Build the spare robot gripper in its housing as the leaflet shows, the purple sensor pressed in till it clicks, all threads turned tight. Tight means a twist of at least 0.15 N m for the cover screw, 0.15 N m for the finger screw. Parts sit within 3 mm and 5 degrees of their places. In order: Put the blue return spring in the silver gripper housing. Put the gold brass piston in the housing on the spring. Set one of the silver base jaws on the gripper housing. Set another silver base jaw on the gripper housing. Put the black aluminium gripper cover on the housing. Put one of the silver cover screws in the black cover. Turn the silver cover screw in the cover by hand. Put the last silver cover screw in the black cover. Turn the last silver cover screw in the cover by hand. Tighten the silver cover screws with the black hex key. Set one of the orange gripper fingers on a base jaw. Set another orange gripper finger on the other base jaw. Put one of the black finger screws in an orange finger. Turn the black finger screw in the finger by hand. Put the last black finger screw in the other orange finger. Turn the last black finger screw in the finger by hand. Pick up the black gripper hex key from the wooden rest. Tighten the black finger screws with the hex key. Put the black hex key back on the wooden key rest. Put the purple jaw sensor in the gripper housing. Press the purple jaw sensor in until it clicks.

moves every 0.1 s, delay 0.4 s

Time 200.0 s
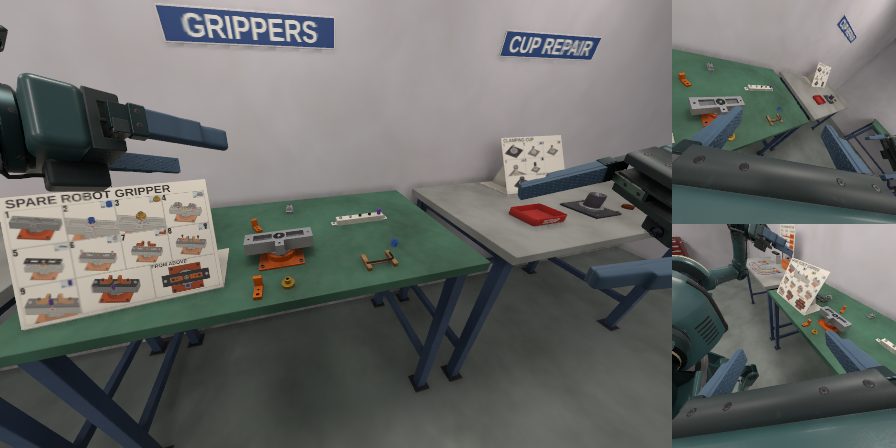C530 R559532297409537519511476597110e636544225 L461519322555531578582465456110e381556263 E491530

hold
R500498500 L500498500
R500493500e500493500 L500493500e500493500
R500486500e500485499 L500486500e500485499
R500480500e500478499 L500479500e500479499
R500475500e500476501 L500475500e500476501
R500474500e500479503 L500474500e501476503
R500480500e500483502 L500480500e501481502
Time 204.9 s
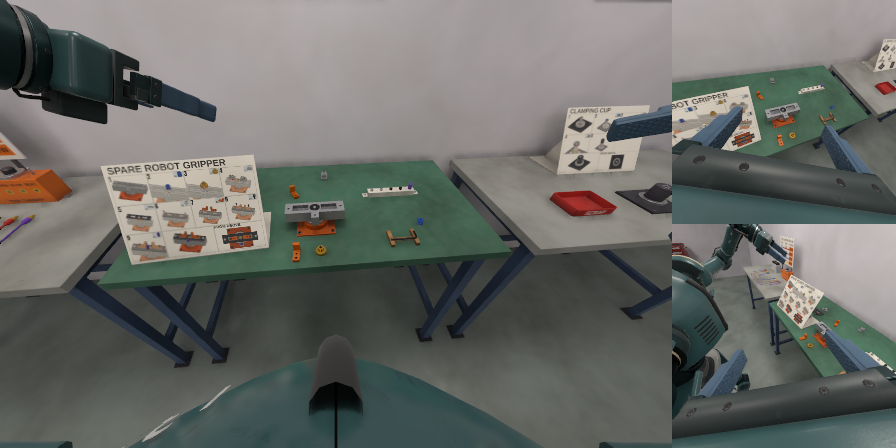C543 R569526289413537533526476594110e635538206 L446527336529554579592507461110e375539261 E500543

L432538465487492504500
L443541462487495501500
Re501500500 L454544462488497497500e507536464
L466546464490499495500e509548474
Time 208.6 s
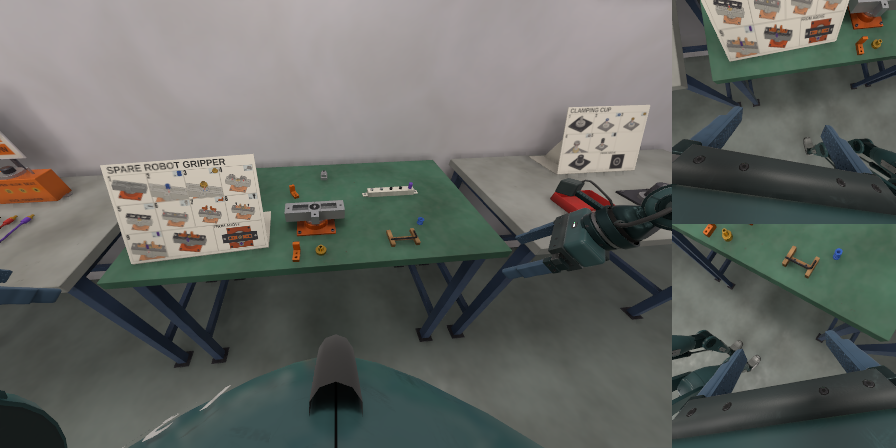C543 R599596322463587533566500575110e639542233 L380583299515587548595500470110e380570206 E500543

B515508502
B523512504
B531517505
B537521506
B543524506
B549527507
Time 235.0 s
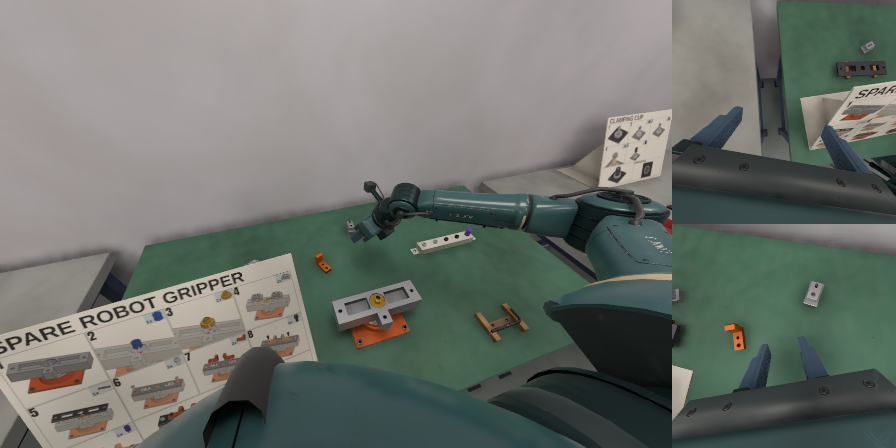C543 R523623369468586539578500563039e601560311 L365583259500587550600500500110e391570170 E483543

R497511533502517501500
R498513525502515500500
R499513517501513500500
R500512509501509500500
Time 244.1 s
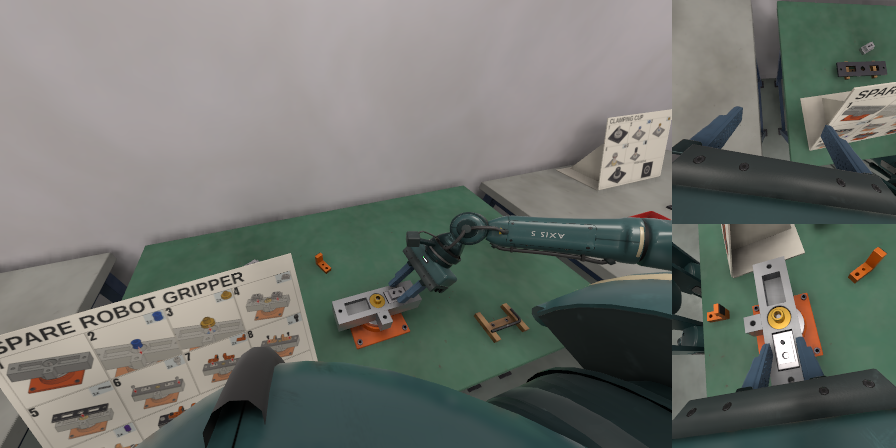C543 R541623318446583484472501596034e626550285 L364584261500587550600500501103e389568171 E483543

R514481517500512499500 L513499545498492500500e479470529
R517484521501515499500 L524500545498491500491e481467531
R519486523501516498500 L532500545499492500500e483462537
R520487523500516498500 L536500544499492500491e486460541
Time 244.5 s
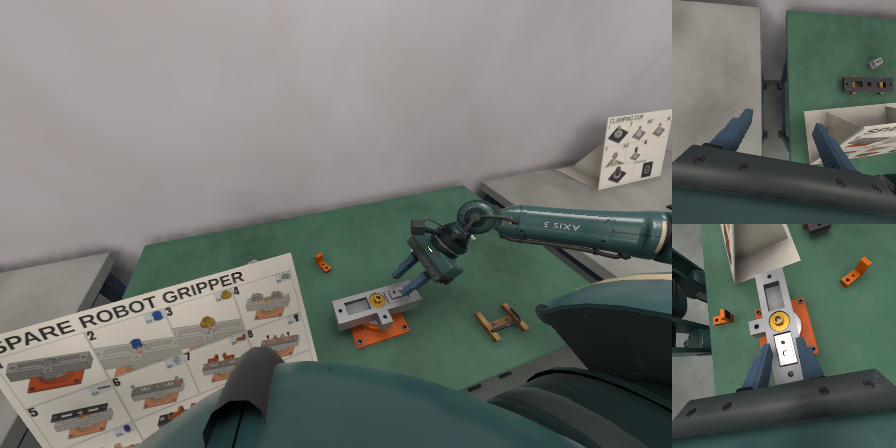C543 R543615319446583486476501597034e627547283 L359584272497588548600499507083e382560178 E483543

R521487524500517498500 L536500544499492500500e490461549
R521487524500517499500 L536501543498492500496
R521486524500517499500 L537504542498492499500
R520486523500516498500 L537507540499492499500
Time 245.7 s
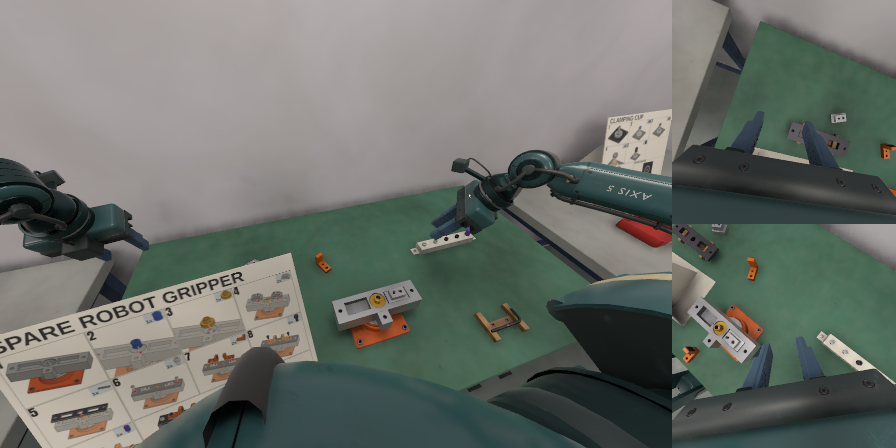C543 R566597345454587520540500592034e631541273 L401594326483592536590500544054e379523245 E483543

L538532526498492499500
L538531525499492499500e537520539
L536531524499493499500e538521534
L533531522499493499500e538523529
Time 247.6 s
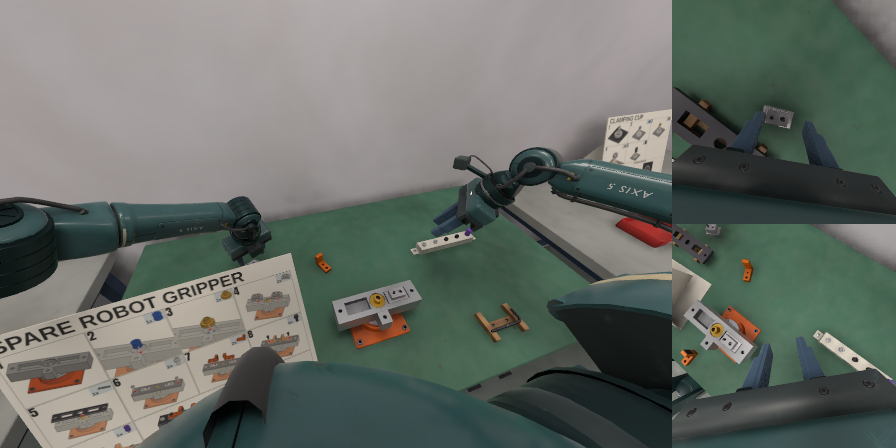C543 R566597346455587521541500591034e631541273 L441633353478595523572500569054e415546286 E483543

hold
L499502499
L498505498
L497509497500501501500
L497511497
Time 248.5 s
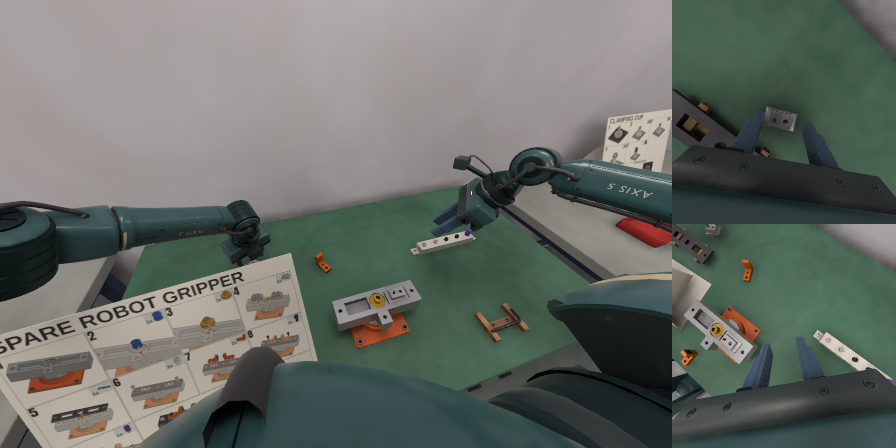C543 R566597346455587521541500591034e631541273 L440636352477595523572500569054e415547286 E483543

L500502500
hold
L500500500500500500460
L500500500500500500460
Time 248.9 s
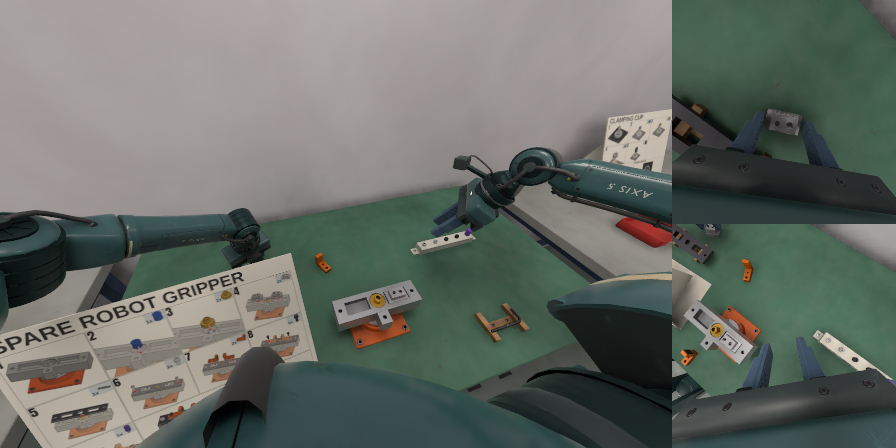C543 R566597346455587521541500591034e631541273 L439641352478595524573500568054e415550285 E483543

L500500500500500500460
L500500500500500500460
L500500500500500500464
hold
hold
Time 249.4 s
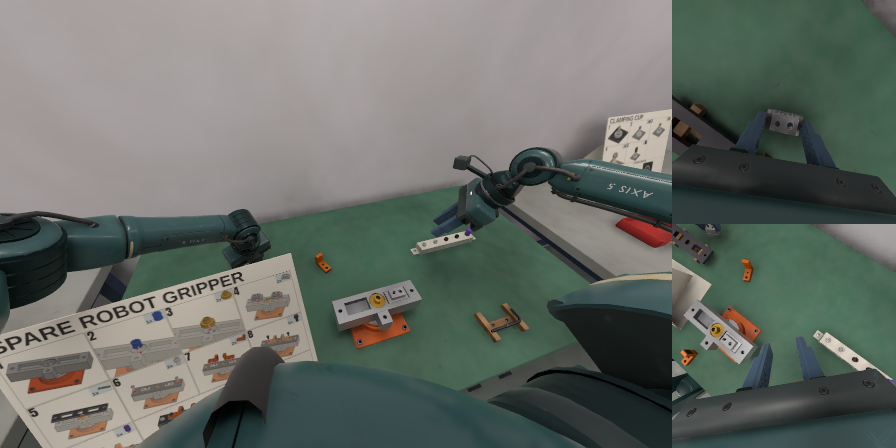C543 R566597346455587521541500591034e631541273 L439641352478595524573500568040e415550285 E483543

hold
L500496500
L501491500500501500500
L503485501500503500500
L506483502500506500500
L509482502500511500500
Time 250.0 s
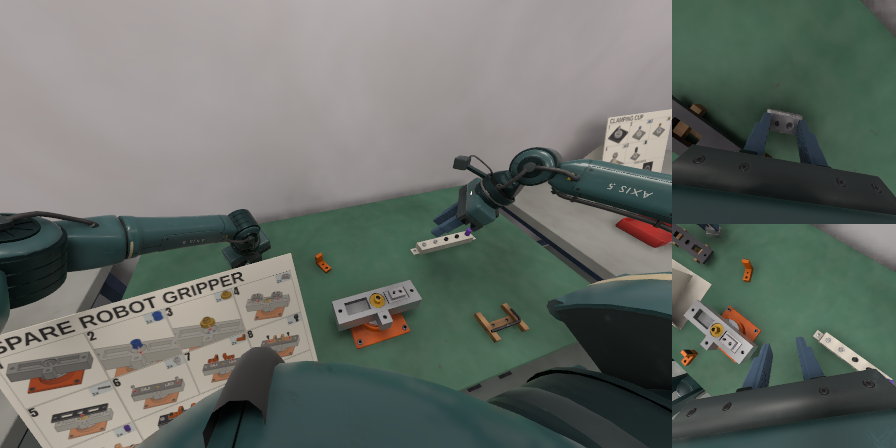C543 R566597346455587521541500591034e631541273 L439641352478595524573500568035e415550285 E483543

L513482502500514500500
L516484503500516500500
L517487503500518500500
L518488503500519500500
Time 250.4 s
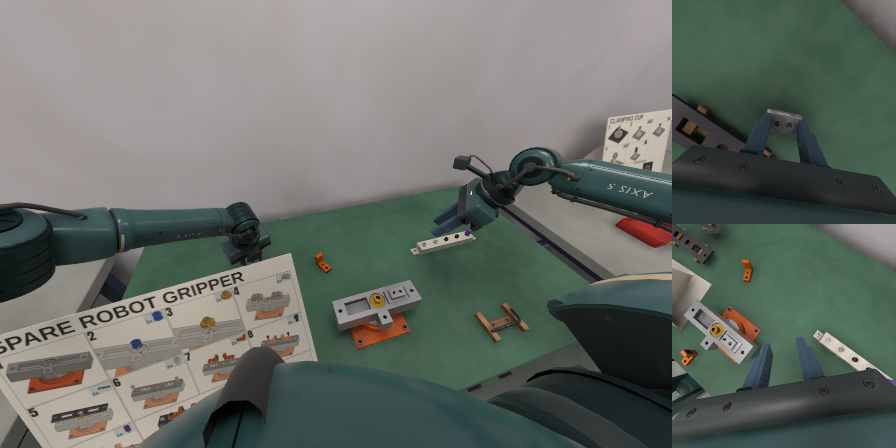C543 R566597346455587521541500591034e631541273 L442634352480595525579500561035e414546285 E483543

L518488503501519500500
L518487503501519499500e501493501
Re500501500 L517487503500519499500e501492502
L518488503500519500500
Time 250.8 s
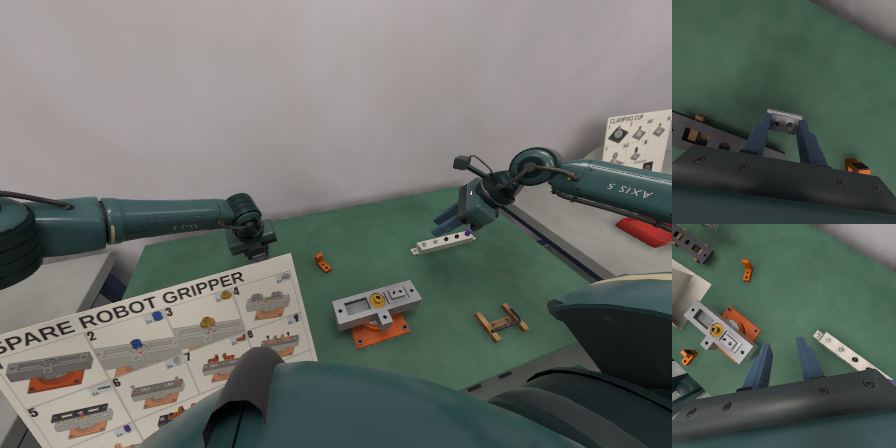C543 R566597346455587521541500591034e631541273 L448629353486595529591501542035e414543285 E483543

L518489502500519500500
L518487503500519500500
L517487502500519499500
L517488502500519499500
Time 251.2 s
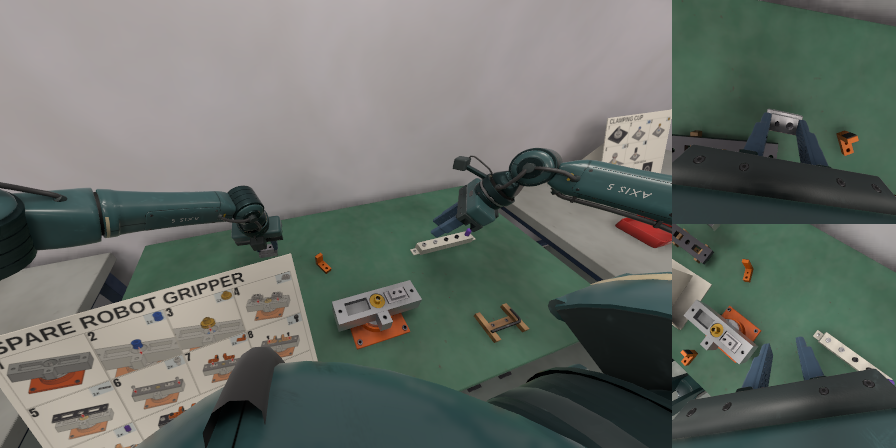C543 R566597346455587521541500591034e631541273 L455624355495595532599500514035e414540285 E483543

L517488502500519500500
L518488501500519500500
L519489500501519500500
L518491499501519499500
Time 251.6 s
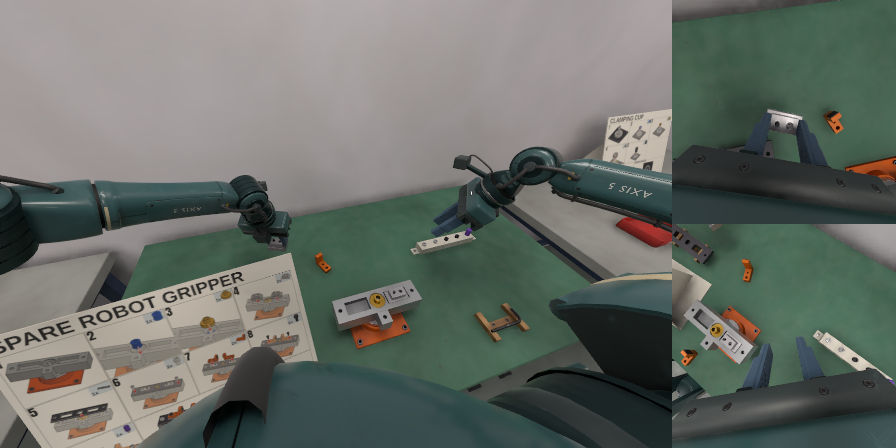C543 R566597346455587521541500591034e631541273 L464618356506595532598500482035e415539286 E483543

L519493497500519499500
L518495494500519500500
L519497492500519500500
L519499490500519500500
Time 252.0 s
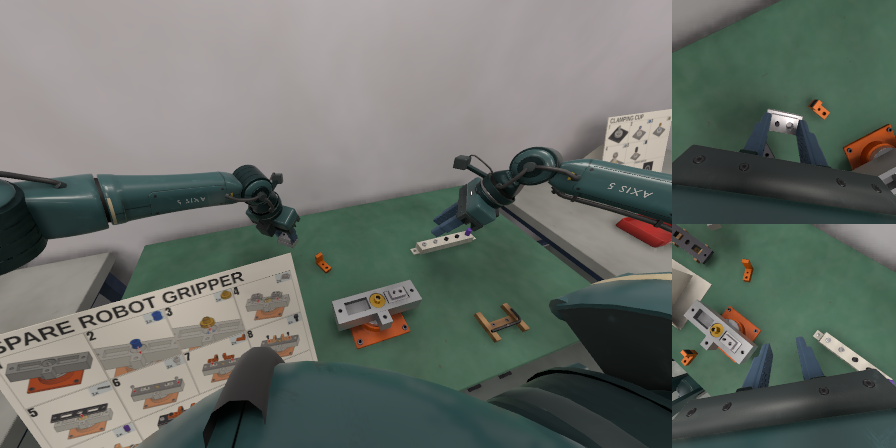C543 R566597346455587521541500591034e631541273 L472613356515595529589500455035e416539286 E483543

L519499490500519500500
L519499490500519499500
L519499490500519499500
L519499490500519500500
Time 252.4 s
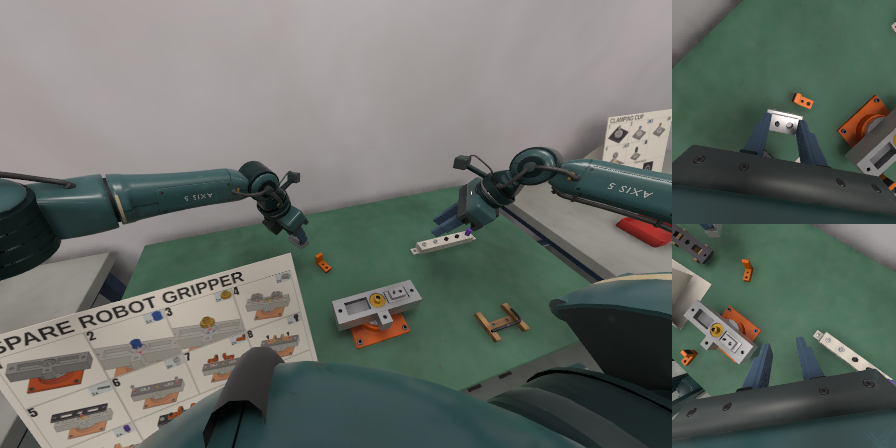C543 R566597346455587521541500591034e631541273 L479612354521595525575500434035e418540287 E483543

L519499489500519500500
L519499490500519499500
L518499490500519499500
L518499489500519500500
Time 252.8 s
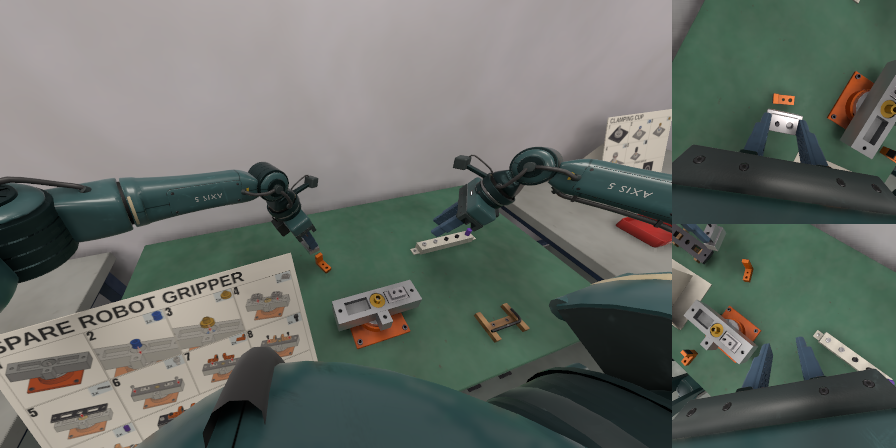C543 R566597346455587521541500591034e631541273 L488612349528595516551500414035e421543288 E483543

L518499489500519500500
L518499489501519500500
L517499489501519499500
L516499487500519499500
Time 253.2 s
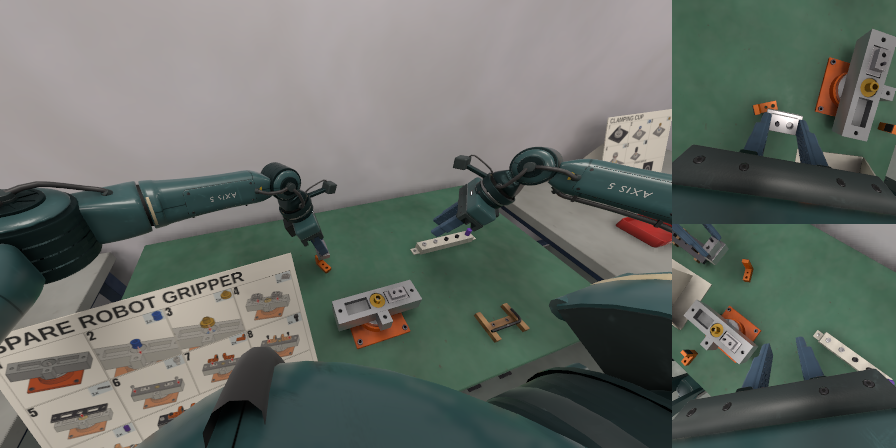C543 R566597346455587521541500591034e631541273 L496612345531595509527500404035e424545289 E483543

L513499485499518500500
L512499483500518500500
L511499482500519500500
L510499481500519500500
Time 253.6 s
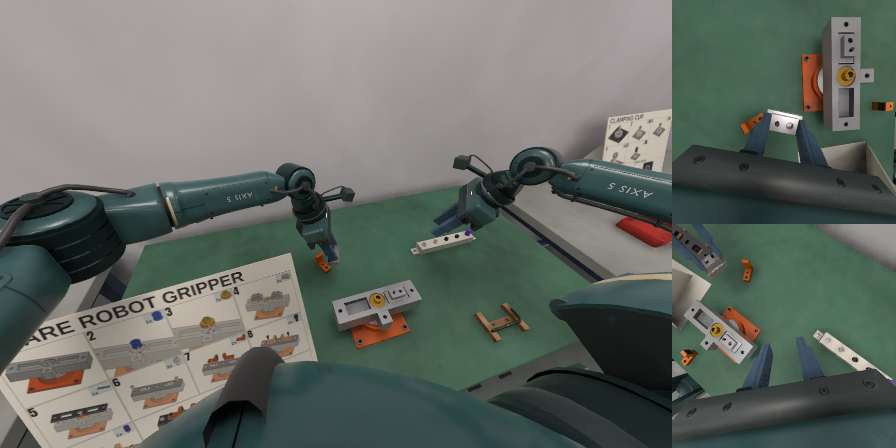C543 R566597346455587521541500591034e631541273 L503612340533594500499501400035e429547291 E483543

L509499482500519499500
L509499482500519499500
L509499481500519500500
L509500481500519500500
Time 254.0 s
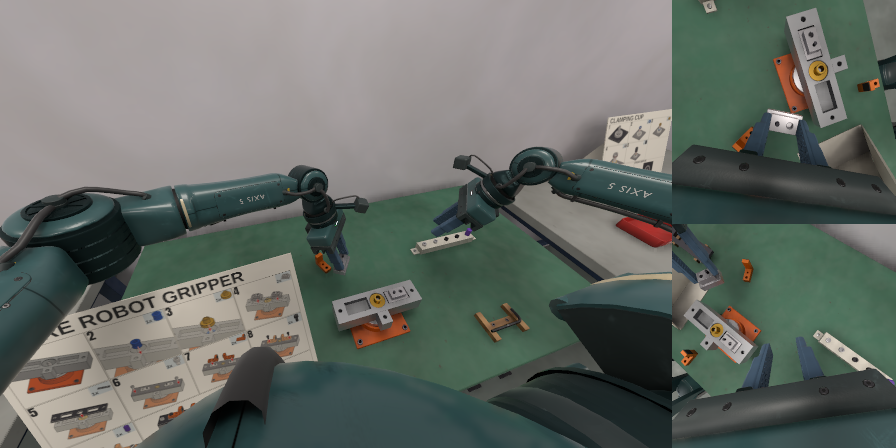C543 R566597346455587521541500591034e631541273 L508612333531595491471500404035e433548291 E483543

L509500481500519500500e509499501
L509499481500519500500e511496502
L508499481500519500500
L508500482500519500500
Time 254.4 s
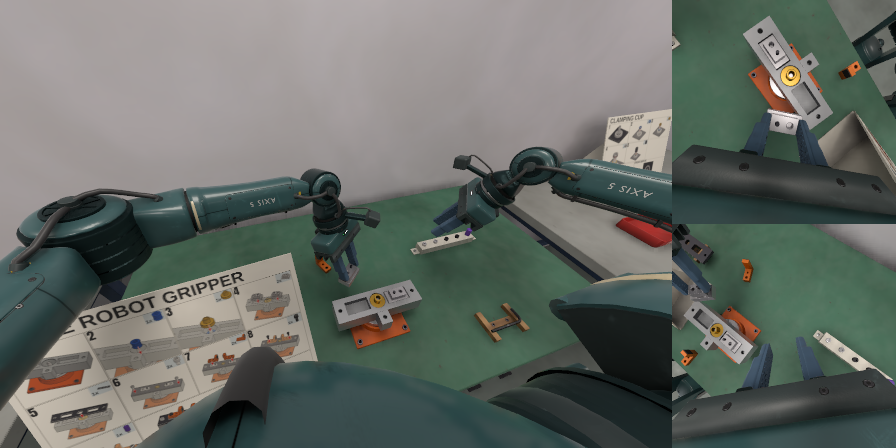C543 R566597346455587521541500591034e631541273 L513612324527595481442500418035e437549292 E483543

L508500484500519499500
L506504486500519499500
L505507489500518500500
L503510493500516500500
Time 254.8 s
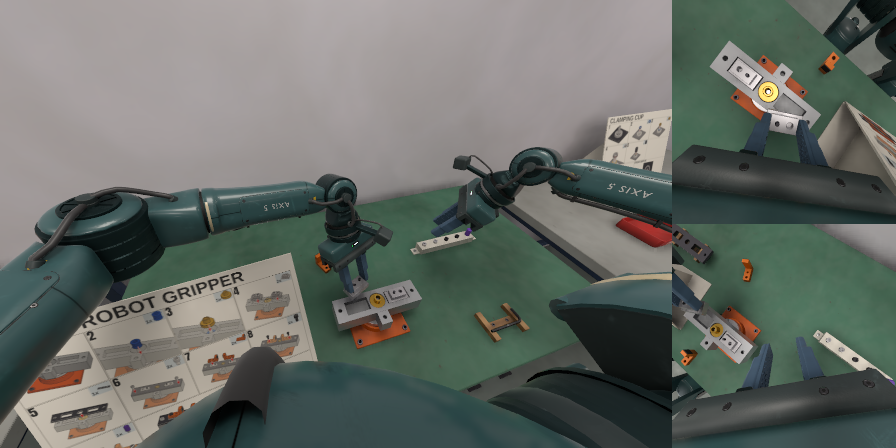C543 R566597346455587521541500591034e631541273 L517613315520595475421500438035e441549292 E483543

L501511497500514500500
L499509499500510500500
L499506499500506500500
L500502500500503500500
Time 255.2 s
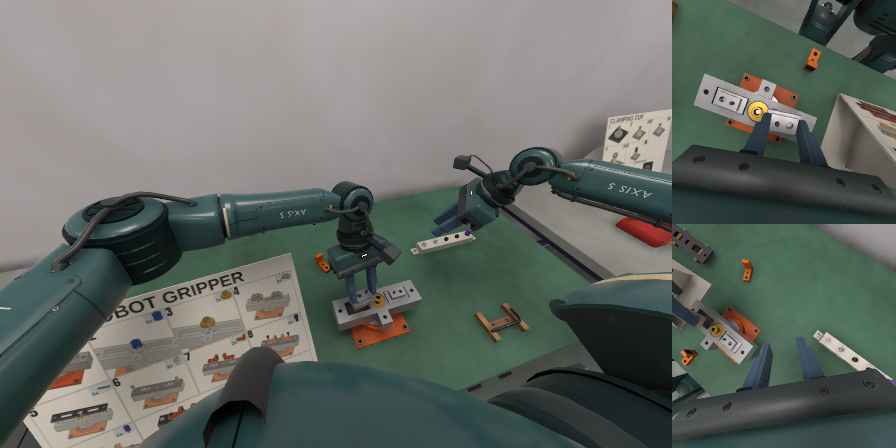C543 R566597346455587521541500591034e631541273 L519616311513595470408500462035e446551293 E483543

L500500500
hold
hold
L498499502
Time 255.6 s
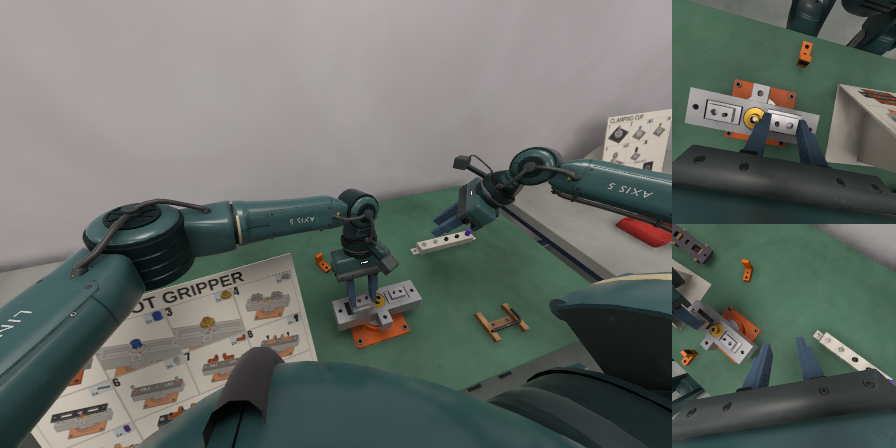C543 R566597346455587521541500591034e631541273 L519619310509595469404500472035e448552292 E483543

L496500503502500501500
L495500503502499501500
L496500502502499501500
L497501502
L498503501501500500500
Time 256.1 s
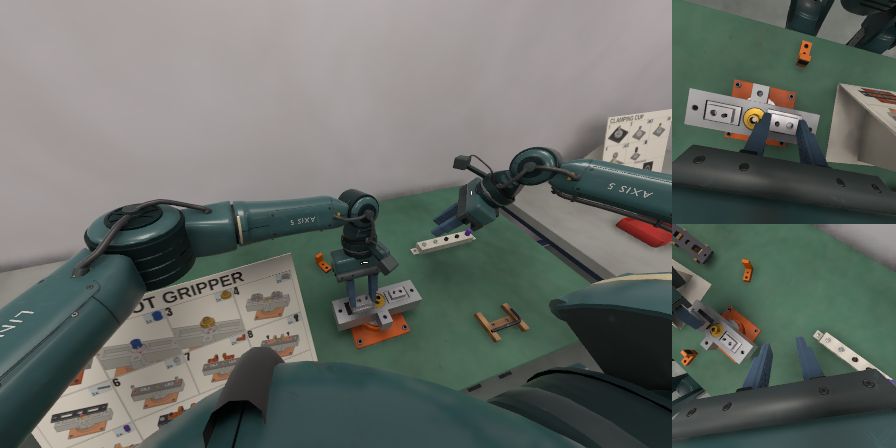C543 R566597346455587521541500591034e631541273 L518619310509595469404500472035e448552292 E483543

L499505500
L500506500
L501506500
L501506500
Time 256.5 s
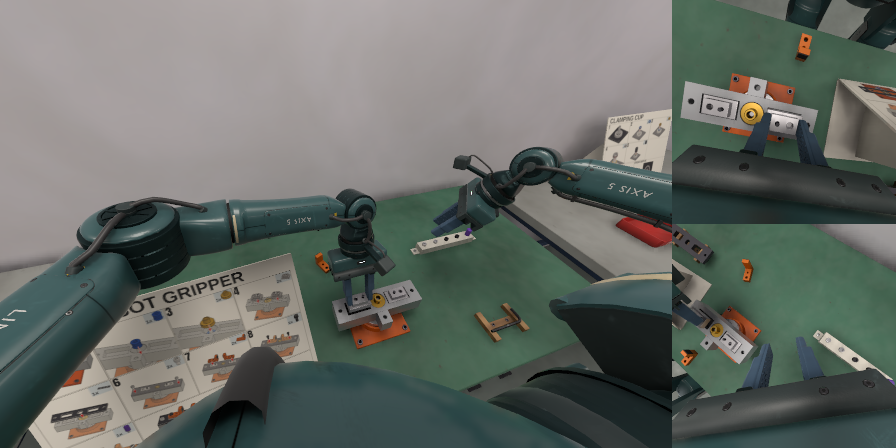C543 R566597346455587521541500591034e631541273 L516619312508596472404500471035e447552292 E483543

L500506500
L499506501
L500505501
L500504501
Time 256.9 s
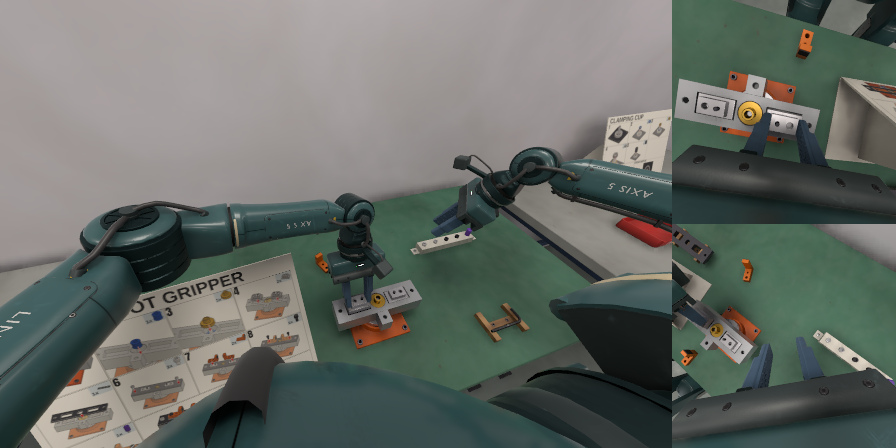C543 R566597346455587521541500591034e631541273 L517622312508596472404500471035e447553292 E483543

hold
hold
L499501500501500501512
hold
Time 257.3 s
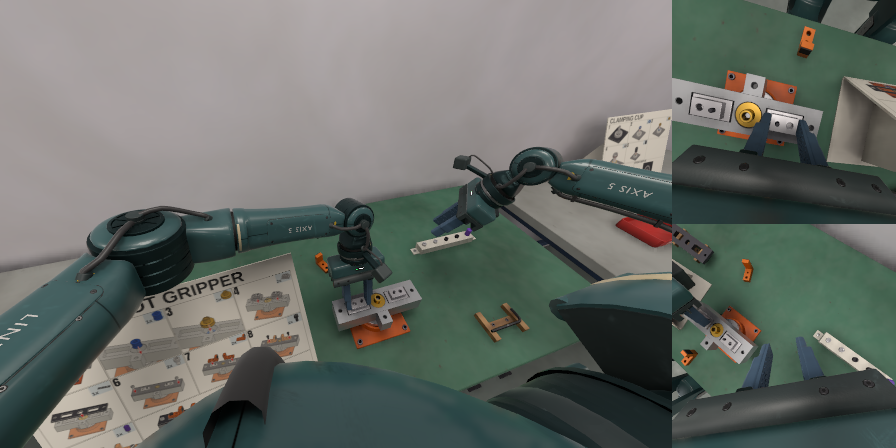C543 R566597346455587521541500591034e631541273 L517625312508596472404500471035e448555292 E483543

L500501500500500500500
hold
L500500500
hold
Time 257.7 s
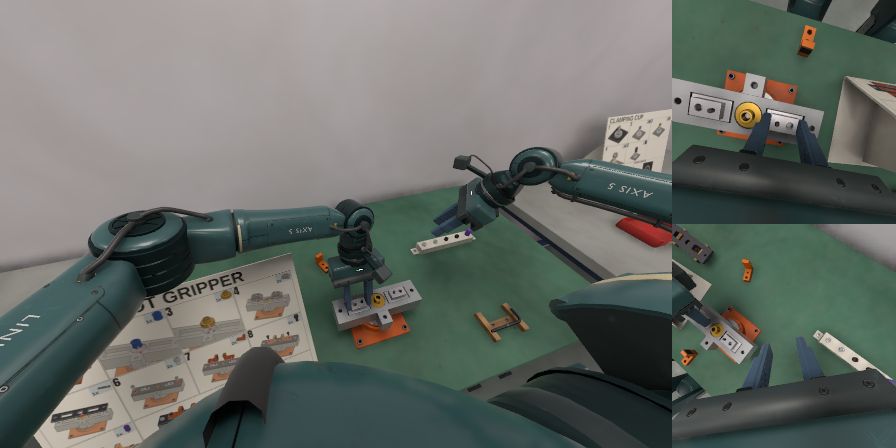C543 R566597346455587521541500591034e631541273 L516625312508596473404500471045e448555292 E483543

hold
R499496505500500500505 L500495500
R497491510500499500509 L500490500
R494483519500497501500 L500483501500499500500
R491477526500496501505 L499476502500497500500
R489471533500496500500e486504532 L497469506499493500500
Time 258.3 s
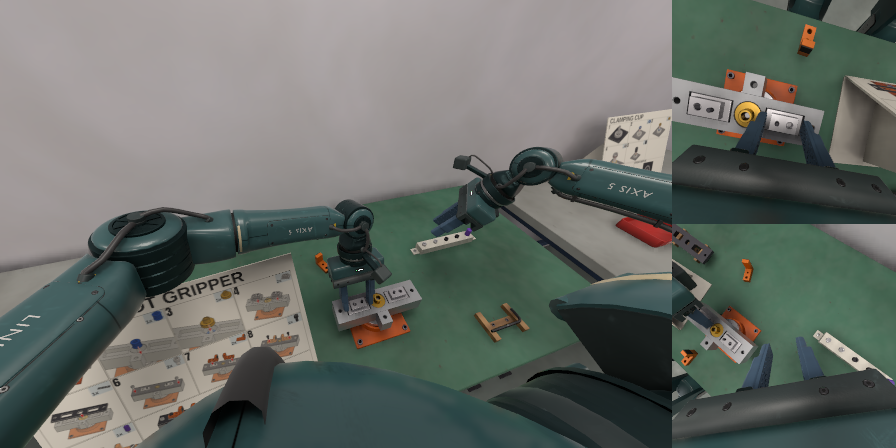C543 R566597346455587521541500591034e631541274 L516625312508596472404500471047e447555292 E483543

R487467537501495500504e481501538 L496465509499490500500
R486465539501495500500e477499540 L495463512499486500500
R486467538500495500505e474497539 L495463513498483500500
R482470533500495500500 L494462515498481499500
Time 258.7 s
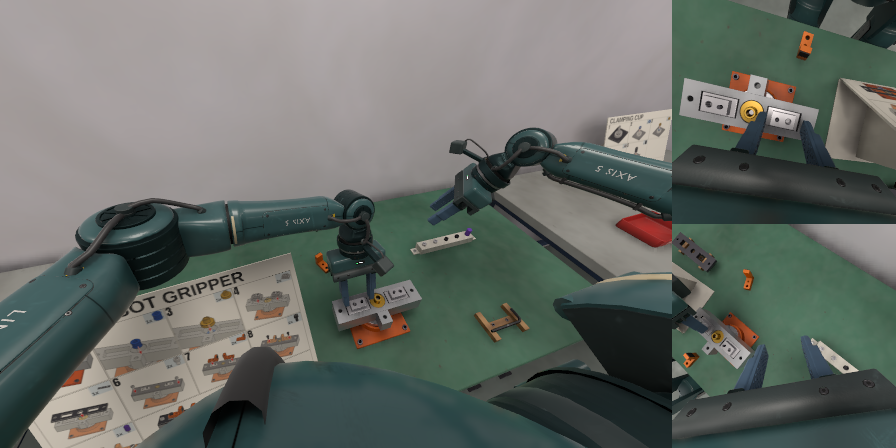C543 R563589355453587519537500593048e627544284 L516616312509596473405500468047e445549293 E483543

R476474526500495500504 L494463516499481499500
R467482516501495500500 L494463516499481499500
R459489508501495501505 L494463516499481499500
R452495500501495501500 L492465515499481500500
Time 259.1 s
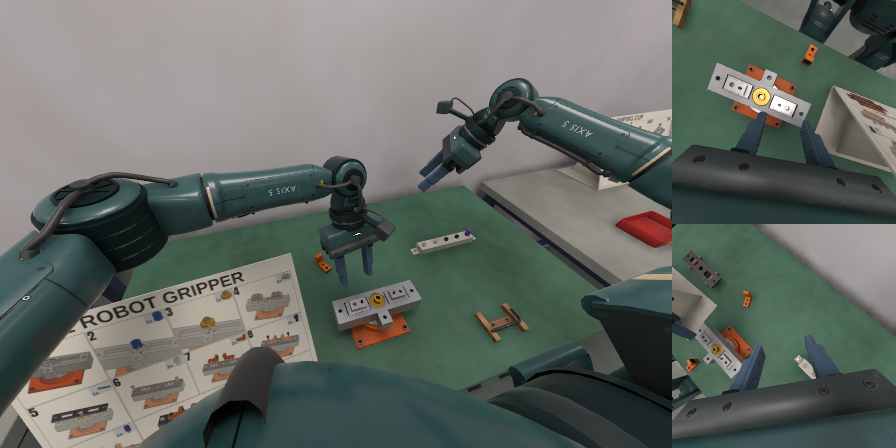C543 R557574372451586515530500595057e616542301 L514600318516595474415500448047e441541293 E483543

R447498495500495500504 L489468513498482500500
R445499493500495500500 L484474510499482499500
R446500493500495501504 L477482507499481498500
R446500492500495501500e471497516 L469490503499481498500
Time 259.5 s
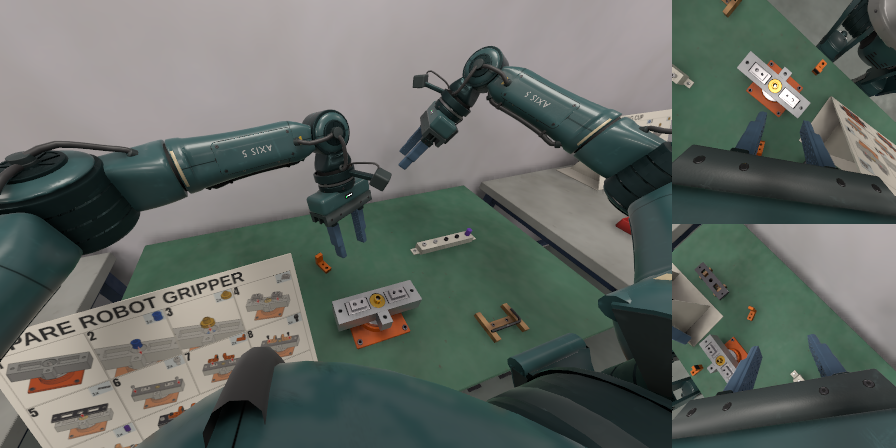C543 R542567378450586511522500598066e605541311 L511584325525594478434500425047e437534292 E483543

R446501492500495501500e470496515 L464495501500481499500e459495486
R447503490501495501500 L462498499500481499500e458495483
R450508487501495501500 L460500498499481499500e460496481
R455516484500495501500 L460501498499481499500
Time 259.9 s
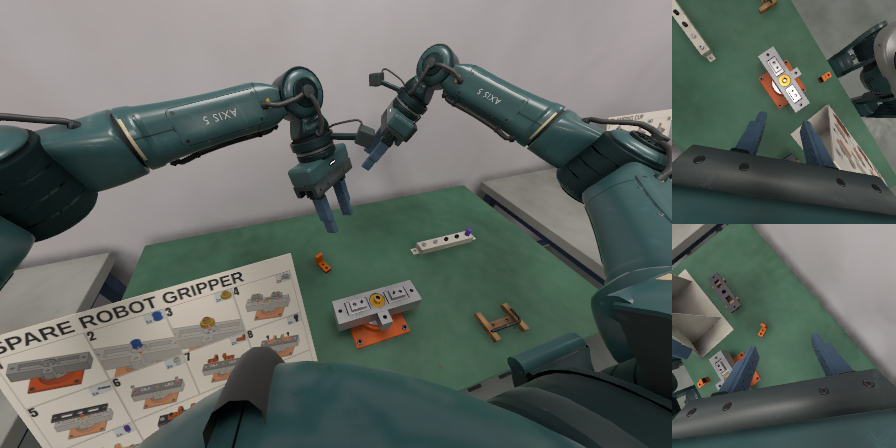C543 R519567375449586507514500599074e592540318 L503574329532594485457500410047e426530289 E483543

R459522482500495501500 L460500499500481499500
R462528478500494501500 L460500499500481499500
R464532476500494501500 L460500498500481499500
R465534475500495501500 L459500499500482499500
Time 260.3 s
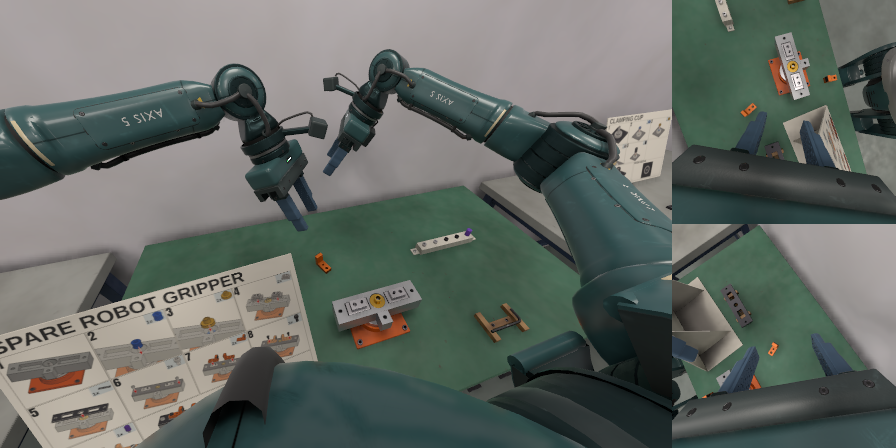C543 R499569371448585504508500600074e583540323 L489573328536593493481500402047e412528283 E483543

R466534474500495501500 L459500499500482499500
R466533474500495501500 L460501498500481499500
R465533475500495501500 L460502497500481499500
R465533475500495501500 L460503495500481499500e478501469
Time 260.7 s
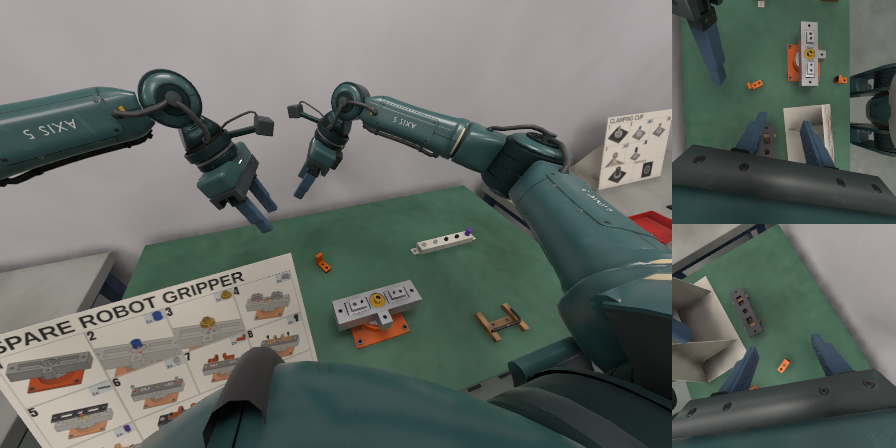C543 R480582361447585499498500600074e572547325 L469573327539592505513500401047e394528269 E483543

R465534475500494500500 L460504493501481499500e479500466
R465533475500494501500 L460505490501481499500e481501465
R465533475500495501500 L461507489501481499500
R466533475500495501500 L461507489501481499500
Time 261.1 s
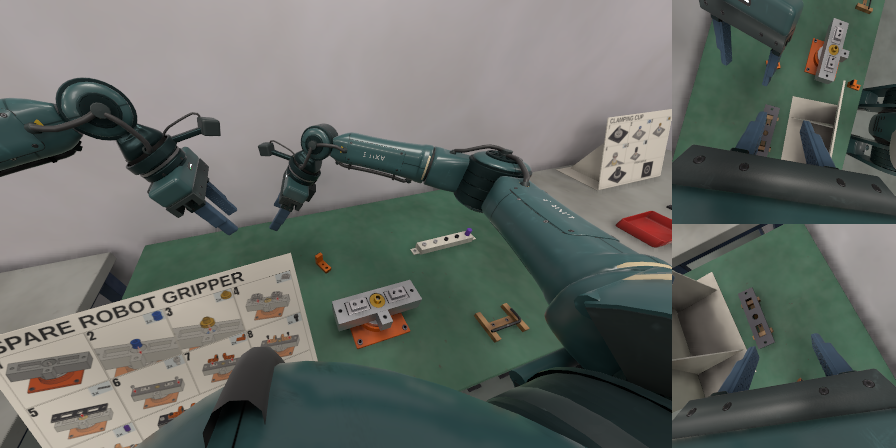C543 R465597351446584495491500600074e562554326 L451574326538591516540500409047e383529256 E483543

R466534475500495501500 L461507489501481499500
R468534477500495501500 L461507489501481499500
R472533479500495500500 L460507488501481500500
R479530484500496500500 L460507488501481500500
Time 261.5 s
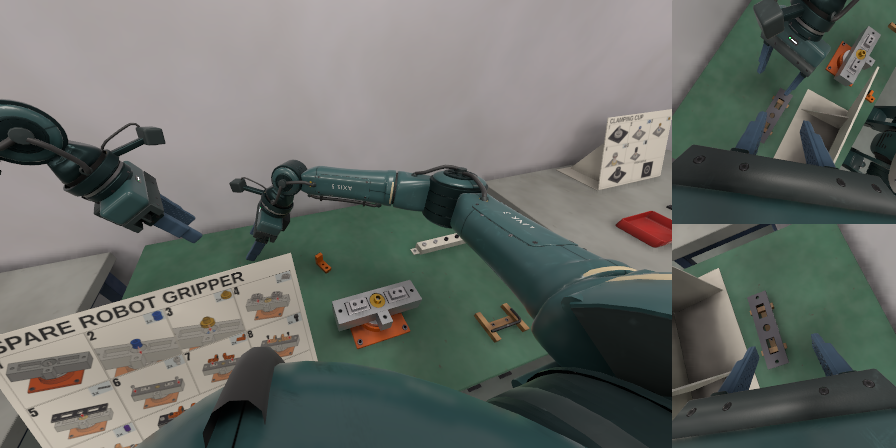C543 R452610341446584491483500599074e552560324 L436576323534590527562500422047e377530245 E483543

R486525489500497501500 L460507488501481499500
R493518495 L460508488501481499500
R497512498500499500500 L461508488501481500500
L460507488501481500500
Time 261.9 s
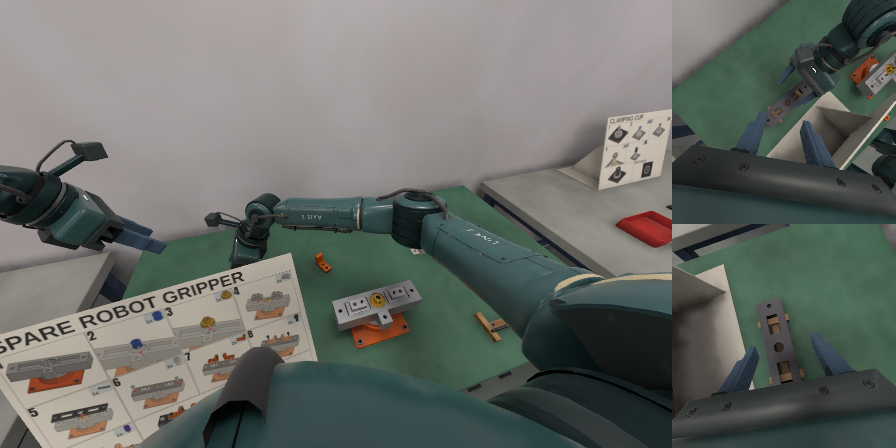C543 R438625332447584486475500597074e538568320 L419579318526589537582500442047e372534229 E483543

L460506488501482500500
L464506489501483500500
L469506491501485500500
L476504493501489500500
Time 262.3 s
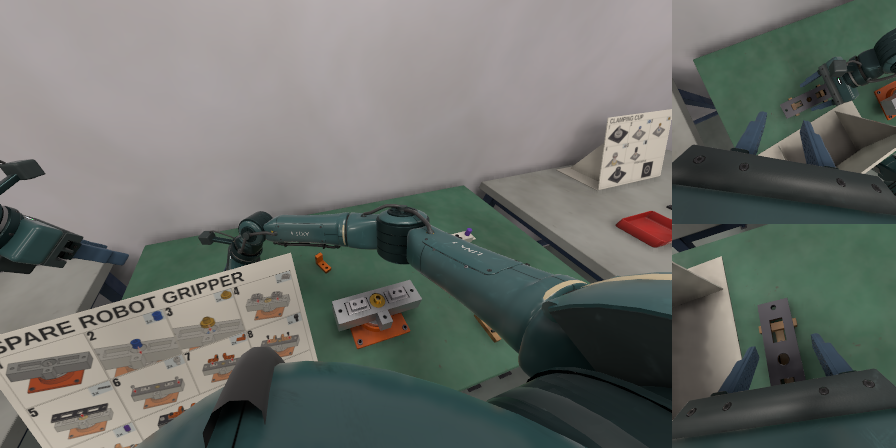C543 R434634328447583484472500596074e532573316 L400582312514588546596500471047e370538213 E483543

L484502495501492500500
L492501497
hold
hold
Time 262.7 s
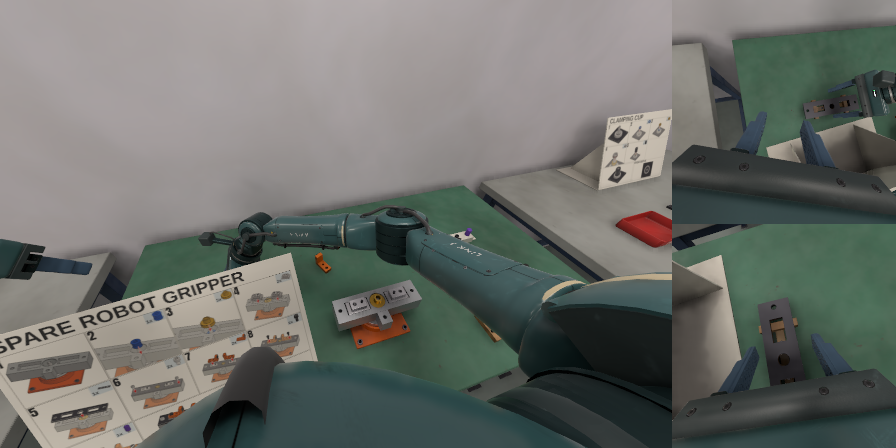C543 R434634329447583485472500596074e532573316 L385585307503587549600499495047e371540205 E483543

R500501500
hold
hold
hold
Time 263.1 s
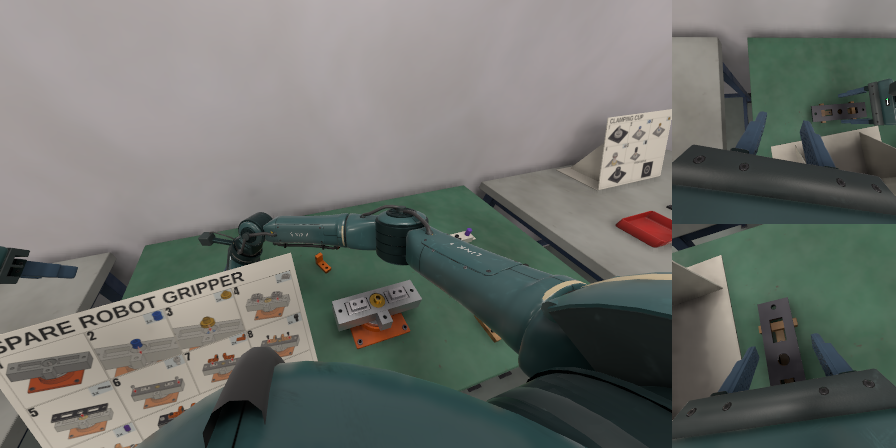C543 R434633329447583485472500596074e532573316 L382585306501587550600499500047e371541204 E483543

L501500501
hold
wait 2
R502502499
R505504498
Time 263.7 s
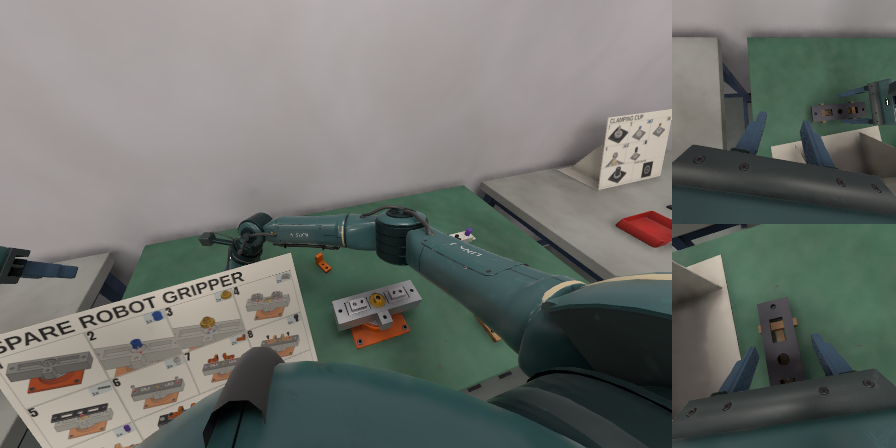C543 R434634329447583485472500596074e532573316 L382585306501587550600499499047e371540204 E483543

R507508498
R507510498
R506512498
R505512499
R503511500
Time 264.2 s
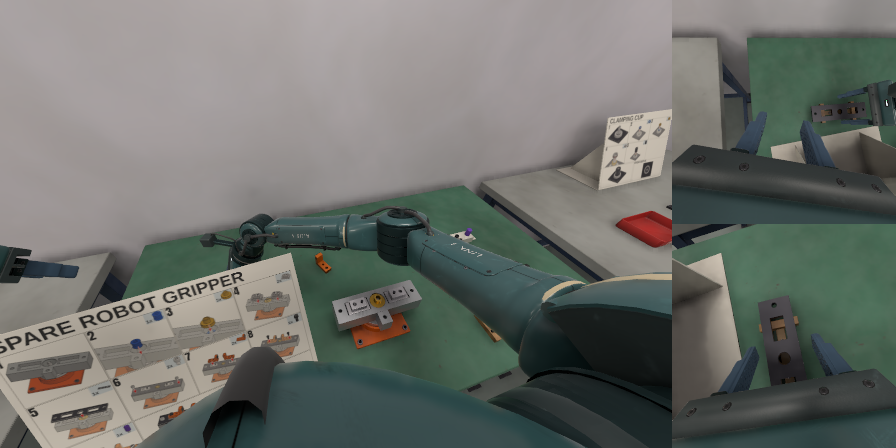C543 R435635328447583485472500596074e534574316 L382585306501587550600499499047e371540204 E483543

R501507500
R500503500
R500501500
hold
